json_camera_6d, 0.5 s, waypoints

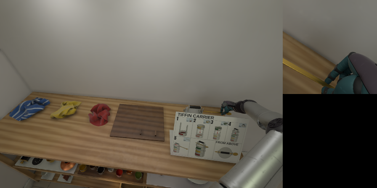R 572 130 921, -3 70 72, 16 -70 69, 0, tips 15 36 125, 16 56 126, 6 44 69, -10 41 61, -20 39 55. Base. Camera 876, 0 -75 -67
{"arm": {"position": [0.572, 0.130, 0.921], "rotation": [-0.986, -0.139, 0.093, 0.165, -0.705, 0.690], "gripper": 0.000, "thumb": [0.015, 0.036, 0.125], "index": [0.016, 0.056, 0.126], "middle": [0.006, 0.044, 0.069], "ring": [-0.010, 0.041, 0.061], "little": [-0.020, 0.039, 0.055]}, "base": [0.000, 0.000, 0.000]}

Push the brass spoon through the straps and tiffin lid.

{"arm": {"position": [0.508, 0.125, 0.927], "rotation": [-0.986, -0.139, 0.093, 0.165, -0.705, 0.690], "gripper": 0.000, "thumb": [0.016, 0.040, 0.124], "index": [0.017, 0.052, 0.124], "middle": [0.006, 0.044, 0.069], "ring": [-0.010, 0.041, 0.061], "little": [-0.020, 0.039, 0.055]}, "base": [0.000, 0.000, 0.000]}
